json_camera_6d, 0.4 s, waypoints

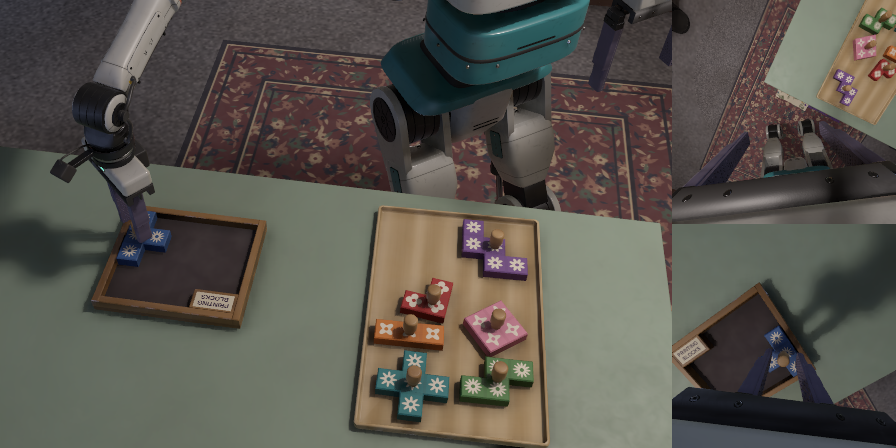R -332 0 1336, 0 63 78, -63 -60 49, 44. L 461 -242 1253, 0 63 77, -90 34 -28, 128. Base. Camera 1098, 0 -63 -77
{"right": {"position": [-0.332, 0.000, 1.336], "rotation": [-0.773, 0.490, -0.402, -0.634, -0.602, 0.486], "gripper": 0.044}, "left": {"position": [0.461, -0.242, 1.253], "rotation": [0.441, 0.695, -0.567, -0.897, 0.341, -0.280], "gripper": 0.128}, "base": [0.000, 0.000, 0.000]}

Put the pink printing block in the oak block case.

{"right": {"position": [-0.274, -0.010, 1.296], "rotation": [-0.779, 0.484, -0.399, -0.627, -0.606, 0.489], "gripper": 0.044}, "left": {"position": [0.461, -0.242, 1.253], "rotation": [0.441, 0.695, -0.567, -0.897, 0.341, -0.280], "gripper": 0.128}, "base": [0.000, 0.000, 0.000]}
